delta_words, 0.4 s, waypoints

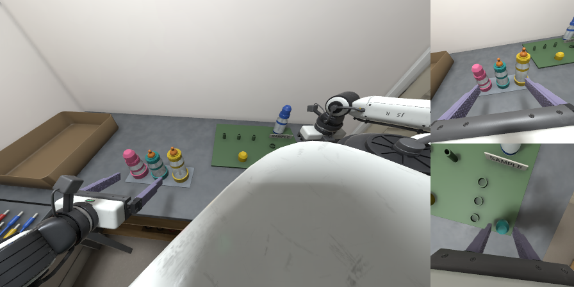R 364 473 371, 0 100 0, 100 0 4, 60. L -240 394 230, 10 57 81, 99 0 -12, 128. Base. Head -47 45. Camera 528, 0 71 70, 100 0 0

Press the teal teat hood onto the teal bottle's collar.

R down 24 tipaway 0 L right 0 B500500500 E501500
